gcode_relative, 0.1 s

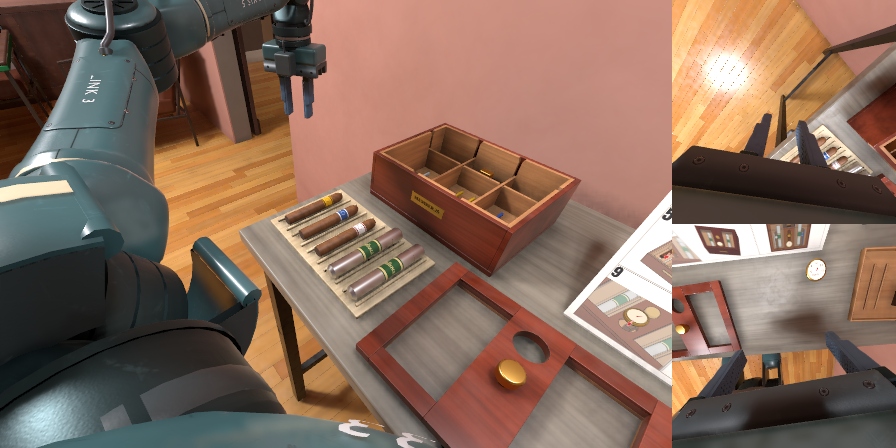R 299 -280 233, 1 0 -100, 0 -100 0, 110. L 486 567 144, -1 0 -100, 37 -93 0, 35. Base. Head 45 42. Camera 88 59 401, 53 53 -67, 71 -71 0

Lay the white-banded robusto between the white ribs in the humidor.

T2 G91 G1 X-5.9 Y-13.5 Z-2.8 A0.0 B0.0 C-1.5 S34.9
